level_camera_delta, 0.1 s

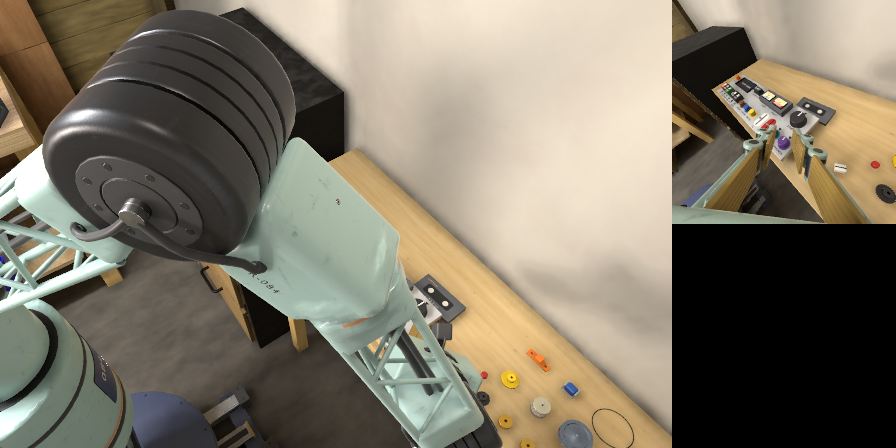R 111 847 434, -5 68 74, 92 32 -23, 32. Base. Camera 947, -2 78 63, 100 2 0

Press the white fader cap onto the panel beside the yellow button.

R492502488470492514500 B500500500
